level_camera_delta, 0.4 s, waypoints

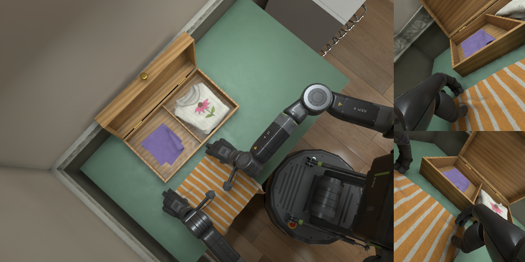R 81 1320 108, -1 100 -1, -82 -1 58, 28, tips 16 26 124, 24 69 125, 6 70 125, -10 40 66, -21 39 59. L -73 1320 -58, -2 100 2, 83 3 -56, 30, tips 15 -25 124, 23 -69 125, 6 -69 125, -9 -40 66, -21 -39 60. Base. Camera 2115, 0 99 15, 100 0 0

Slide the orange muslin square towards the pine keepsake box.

R499502500500500500500t501500500i500500500m500500500r500500500l500500499 L499504500500500500498t500498499i500500500m500500500r500499499l500500500 B500500500
